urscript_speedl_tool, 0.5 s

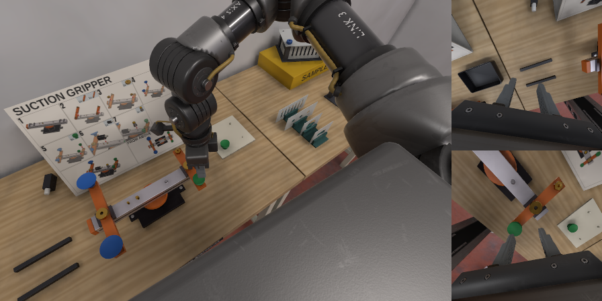R -64 496 292, 0 100 0, -8 0 100, 48. L -535 462 93, 0 100 0, 100 0 4, 43. Base. Head -30 56. Camera 1518, 0 83 56, 100 0 0

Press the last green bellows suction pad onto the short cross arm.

speedl(in_tool([-0.096, 0.216, 0.115, 0.01, 0.00, -0.04]), a=5) # right
rq_move(144) # right
speedl(in_tool([0.000, 0.000, 0.000, 0.00, 0.00, 0.00]), a=5) # left
rq_move(154) # left
set_base([0.000, 0.000, 0.000])
set_head([0.00, 0.00])
